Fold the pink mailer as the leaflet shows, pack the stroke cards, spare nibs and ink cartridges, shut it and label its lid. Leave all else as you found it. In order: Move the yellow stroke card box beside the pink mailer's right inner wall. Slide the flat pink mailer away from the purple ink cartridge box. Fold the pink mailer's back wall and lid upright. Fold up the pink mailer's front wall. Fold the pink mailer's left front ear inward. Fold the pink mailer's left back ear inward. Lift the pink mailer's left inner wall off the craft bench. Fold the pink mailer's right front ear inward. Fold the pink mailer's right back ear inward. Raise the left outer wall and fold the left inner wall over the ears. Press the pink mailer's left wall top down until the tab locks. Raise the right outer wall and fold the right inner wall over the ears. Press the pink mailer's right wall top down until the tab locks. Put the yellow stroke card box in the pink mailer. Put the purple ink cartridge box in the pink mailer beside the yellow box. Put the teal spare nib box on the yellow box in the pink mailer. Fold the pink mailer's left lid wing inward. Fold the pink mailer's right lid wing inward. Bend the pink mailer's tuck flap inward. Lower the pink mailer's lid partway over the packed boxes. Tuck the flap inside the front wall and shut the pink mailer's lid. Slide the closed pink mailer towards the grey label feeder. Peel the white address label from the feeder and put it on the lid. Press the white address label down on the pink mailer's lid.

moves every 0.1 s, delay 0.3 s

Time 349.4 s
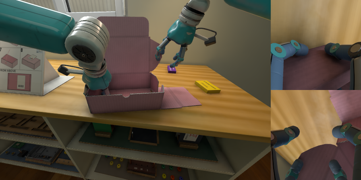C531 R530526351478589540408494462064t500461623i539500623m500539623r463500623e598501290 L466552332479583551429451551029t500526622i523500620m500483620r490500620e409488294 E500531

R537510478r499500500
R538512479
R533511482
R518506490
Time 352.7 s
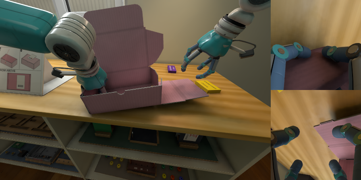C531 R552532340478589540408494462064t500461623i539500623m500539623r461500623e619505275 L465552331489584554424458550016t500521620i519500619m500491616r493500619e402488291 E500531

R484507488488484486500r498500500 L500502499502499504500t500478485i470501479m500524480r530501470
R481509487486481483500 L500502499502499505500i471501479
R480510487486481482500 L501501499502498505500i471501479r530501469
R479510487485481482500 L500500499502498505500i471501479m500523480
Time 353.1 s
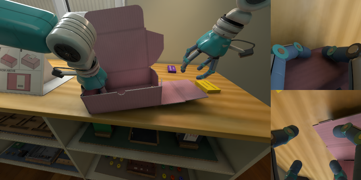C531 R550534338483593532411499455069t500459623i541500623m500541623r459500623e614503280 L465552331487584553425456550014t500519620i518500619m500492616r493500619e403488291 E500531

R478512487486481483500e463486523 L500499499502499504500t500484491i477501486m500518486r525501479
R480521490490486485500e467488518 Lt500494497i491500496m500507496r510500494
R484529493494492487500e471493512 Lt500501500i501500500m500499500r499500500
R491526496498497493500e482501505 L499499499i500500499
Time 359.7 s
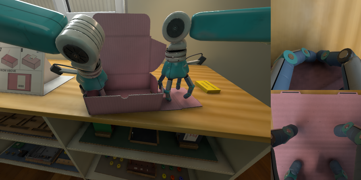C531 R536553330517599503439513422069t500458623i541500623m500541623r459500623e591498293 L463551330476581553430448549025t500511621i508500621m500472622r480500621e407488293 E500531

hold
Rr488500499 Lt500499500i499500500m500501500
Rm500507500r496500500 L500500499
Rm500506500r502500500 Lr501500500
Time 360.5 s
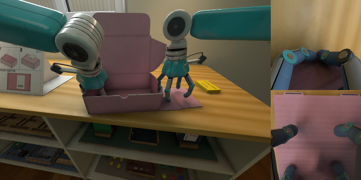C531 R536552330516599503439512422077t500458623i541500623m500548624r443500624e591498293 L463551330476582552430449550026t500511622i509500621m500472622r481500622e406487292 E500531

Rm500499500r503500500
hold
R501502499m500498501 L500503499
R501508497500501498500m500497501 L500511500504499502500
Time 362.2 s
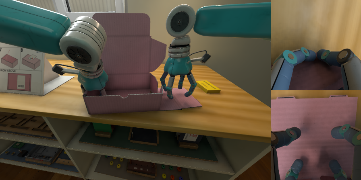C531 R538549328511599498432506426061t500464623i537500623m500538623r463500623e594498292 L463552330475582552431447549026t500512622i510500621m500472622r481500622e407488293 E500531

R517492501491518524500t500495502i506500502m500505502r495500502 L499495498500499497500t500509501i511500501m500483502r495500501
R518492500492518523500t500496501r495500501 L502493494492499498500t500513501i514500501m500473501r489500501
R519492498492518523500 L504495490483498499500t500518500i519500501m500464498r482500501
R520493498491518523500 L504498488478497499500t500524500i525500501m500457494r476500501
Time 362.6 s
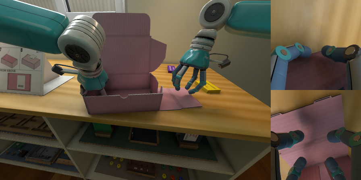C531 R544545328469594485419465452044t500471622i528500621m500528622r472500622e611504281 L463551330477583550429450550043t500524623i523500622m500468621r473500622e405487292 E500531

R520497499491517522500 L504500487476497498500t500526500i527500500m500453487r473500500
R520506499493515519500 L505501487476498498500t500519499i521500499m500460483r481500499
R518513499495511514500 L504501489478498498500m500485493r490500499
R509514498497506508500 L503506494487499499500m500512507
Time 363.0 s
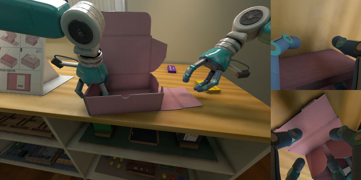C531 R552542328434574487428433481055t500466623i534500623m500534623r466500623e621511269 L464550325478594525426468559099t500547624i545500624m500435623r453500624e407486293 E500531

R500512498 L501514498t500501500i502500500m500521512
R497510499 L500517499m500520509
R498510499 L499519498m500513504
L498519498498500501500m500512503r497500500
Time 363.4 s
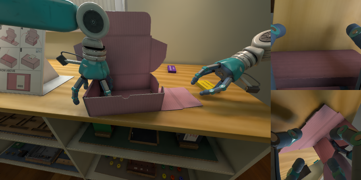C531 R557547328421560493440420495055t500466623i535500623m500534623r466500623e623516262 L466553321480598499424485564126t500561623i561500623m500415616r439500623e410489293 E500531

R499504501 Lm500514504
Rt500497501 Lm500516505r496500501
Rt500495501 L499517498m500518506
Rt500494501 Lm500520507r495500502
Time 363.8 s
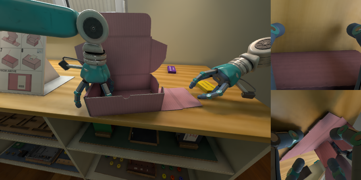C531 R557550328421560493440420495053t500468623i535500623m500534623r466500623e622518263 L466554322484599502424487563126t500561623i562500623m500422619r440500622e408490293 E500531

Rt500493501 Lm500522507
Lm500524508
R500502501t500492502 Lm500526508r494500502
R496502502500499500500 Lm500527508r493500501
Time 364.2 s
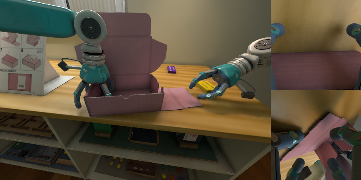C531 R556550328421561493440420494052t500468622i535500623m500534623r466500623e622518263 L466554322486599503423487563125t500561623i562500623m500423619r441500623e408490293 E500531

R490502503500497500500t500491502 Lm500529508r492500501
R486502503499497500500 Lm500530507
R486503501 Lm500531507r491500500
R489502500t500492501 Lm500532506r490500499
R491501500500499500500t500492501 Lm500533506
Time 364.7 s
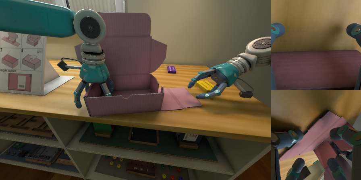C531 R554549329421561491440420493054t500467623i535500623m500534623r466500623e620518265 L466554322486599502423488562123t500561623i562500623m500425621r441500624e408490293 E500531

R491500500 Lm500533505r490500498
R492498500t500495502 Lm500533505r490500498
R493495500 Lm500534505
R493492500t500500502e501496502 Lm500534505r490500498
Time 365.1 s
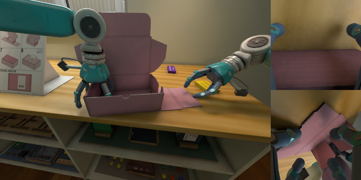C531 R551548329422562491439421492058t500463623i535500623m500534623r466500623e619518266 L466554322487599502423488562120t500561623i562500623m500427622r440500624e408490293 E500531

R493490500t500504501 Lm500535505r490500498
R493489500t500508500
R492488501t500512499 Lm500536505
R490488500t500514498 Lm500536504r491500498
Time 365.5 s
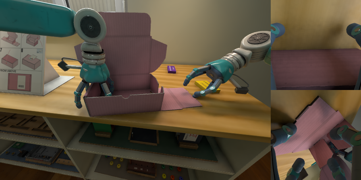C531 R550546328422562491439422492067t500454625i535500623m500534623r466500623e620516266 L466554322487599501423489563119t500561623i562500623m500428622r439500624e408490293 E500531

R488488500t500516498
R486488500t500517497 Lm500537504
R484488500t500517497
R482490499t500515498 Lm500536504r494500499
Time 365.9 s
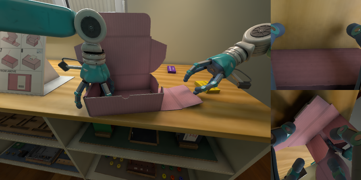C531 R549541328423563491438422492065t500456624i535500623m500534623r466500623e620514267 L467554322487599500423490563118t500561623i562500623m500430622r437500623e408490293 E500531

R494497501500499498500t500508499 Lm500536504r495500499
R514505503501500491500t500501501 Lr496500500
R523512504501500488500t500494502 Lm500537504
R521519504501500488500t500492502 Lr497500500
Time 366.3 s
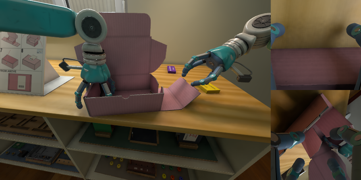C531 R545536327423563490438422492047t500474621i535500623m500534623r466500623e620513269 L467554322488599499423491563117t500561623i562500623m500431622r435500622e408491293 E500531

R513517503501500492500t500493501
R506508502500500496500t500496500 Lr498500500
Lm500538504r499500501
hold
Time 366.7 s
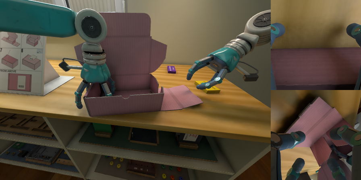C531 R554543329434575492426434491053t500468623i535500623m500534623r466500623e622510269 L467554322488599500423491563117t500561623i562500623m500431623r435500622e408491293 E500531

Lr500500501
R495507502
R489517502500499501500 Lm500539504r501500501
R482516501
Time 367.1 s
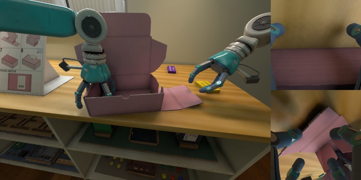C531 R555544329436576492424435491055t500466623i535500623m500534623r466500623e622510269 L467554322488599500423491563117t500561623i562500623m500431623r435500623e408491293 E500531

R476505500 Lr502500501
R476487500
R481471500 Lr503500501
R482463500 Lm500540503
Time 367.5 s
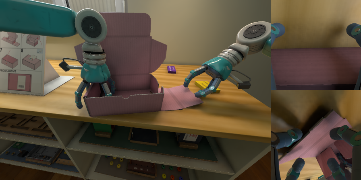C531 R549549329435576491425434490055t500465623i535500623m500534623r466500623e618513270 L467554322488599499423491563117t500561623i562500623m500431623r435500623e408490293 E500531

R479463499 Lr504500502
R474466499t500501500e493486514 Lr505500502
R470470499
R466475498 Lr506500502
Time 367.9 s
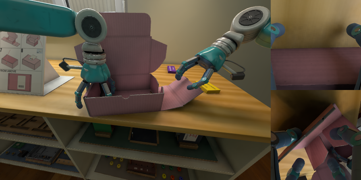C531 R541538328435576492425435490056t500464623i535500623m500534623r466500623e617510274 L467554322488599499423491564117t500561623i562500623m500431623r436500622e408490293 E500531

R463480497t500504500 Lm500541503
R484492499500500501500t500505499 Lr507500502
R520508504t500506499 Lm500541502
R544517507 Lr508500502
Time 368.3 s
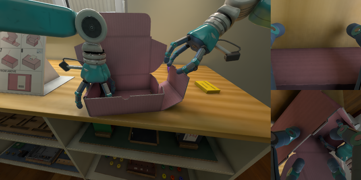C531 R527524326435576492425435490059t500462624i535500623m500534623r466500623e610504282 L467554322488599499423491564117t500561623i562500623m500431623r436500622e408490293 E500531

R550516507m500501500r499500500 Lm500541502
R545513506503497500500t500497500i504500500m500504500r495500500 Lm500540502r508500502
R538510506510493499500t500495500 Lr508500503
R530507505517488498500t500495500r497500500
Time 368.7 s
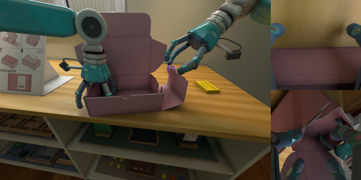C531 R536527327435575492425434490054t500467623i535500623m500534623r466500623e617506276 L467554321488599499424491564115t500561623i562500623m500433623r436500622e408491293 E500531

R523506504523484498500m500502500 Lr509500503
R519506504526482498500
R518505505527481498500 Lm500538502
R517504505527481498500
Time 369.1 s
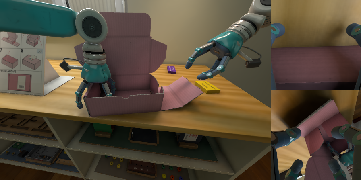C531 R552531329436577498427439468062t500462623i538500623m500538623r462500623e624506269 L467554321488599499424491564114t500561623i562500623m500433623r437500623e408491293 E500531

R517504505527481498500 Lr509500502
R512502504520486498500 Lm500538503
R505500503509494499500 Lr510500502
Lm500537503
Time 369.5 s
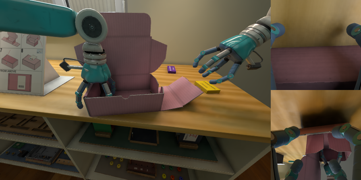C531 R560533331437577512442463428063t500462623i538500623m500538623r462500623e629508262 L467554321488599500424491564114t500561623i562500623m500433623r437500623e408491293 E500531

hold
hold
Lr511500502
R499501501 Lm500536503
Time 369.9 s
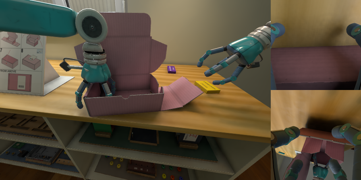C531 R563534332436575516448474418063t500462623i538500623m500538623r462500623e630508260 L467554321488599499424491564115t500561623i562500623m500433623r437500623e408491293 E500531

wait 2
R500503502499500500500
R507520502497499502500 Lm500535503r512500503
R511537502495498503500
R500536501496499495500e495507502
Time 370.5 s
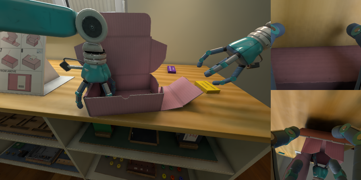C531 R563534331436575516448474419063t500462623i538500623m500538623r462500623e630508260 L467554321488599499424491564115t500561623i562500623m500433623r437500623e408491293 E500531

R485526499499500488500
R479512499501501494500 Lm500534503
R481501499500500505500 Lr513500502
R484492500499499510500
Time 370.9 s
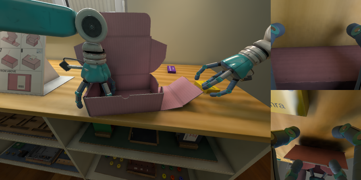C531 R563547331439578511449472419063t500462623i538500623m500539623r462500623e628512260 L467554321488599499424491564115t500561623i562500623m500433623r437500623e408490293 E500531

R485487501499499509500
R480484500501500505500
R473482498502501500500 Lm500533504
R469481497503502496500
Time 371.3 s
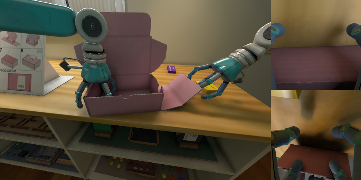C531 R555546330433573511451468419063t500462623i538500623m500538623r462500623e625514261 L467554321488599499424491565115t500561623i562500623m500433623r437500623e408490293 E500531

R466479498503502494500 Lr514500503
R464480498502501493500
R463481498501501492500
R462486497500501493500m500503500 Lm500532503
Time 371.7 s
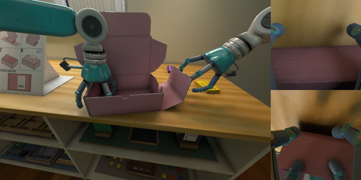C531 R542537329436575516449473418062t500462623i538500623m500538623r462500623e622512267 L467554322488599499424491565115t500561623i562500623m500433624r437500623e408490293 E500531

R461491497500501493500m500504500
R463501497501501491500
R467512497501502487500m500501500 Lr515500502
R477521497501502484500 Lm500531503
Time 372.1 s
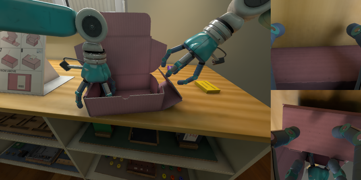C531 R528532327444581517445480419062t500462623i539500623m500537623r462500623e615509275 L467554322488599499424491565115t500561623i562500623m500433624r437500623e408490293 E500531

R487526499502503481500
R494531500505504478500
R495535502507504477500t500504500i500500505m500496500r504500500 Lm500530503
R495532505507503485500i502500508m500495500 Lm500529503
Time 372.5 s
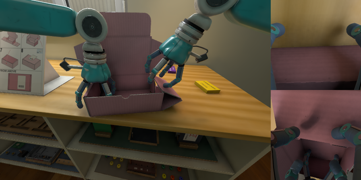C531 R517536325464591521440495420064t500462623i536500620m500539623r462500623e602507285 L467554322488599499424491564114t500561623i562500623m500433624r438500623e408491294 E500531

R495527507506501494500t500504500i506500511r505500500
R499502504499500500500t500498500i512500512m500499500r499500500 L499502503499500500500m500528503r513500502
R498501504497500502500i515500514 Lr512500502
Rt500498500i521500512 Lm500515501r507500501
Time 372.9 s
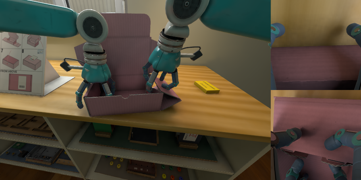C530 R518541326492594532438521424059t500465623i524500610m500538623r465500623e591503292 L467554322488599499424491564113t500561623i562500623m500434624r440500623e408491294 E500531

Ri514500505 Lm500504501r501500501
Ri510500503 Lm500499500r498500500
Ri504500501 Lm500494500r492500499
Ri501500500 L498503500m500490500r490500499
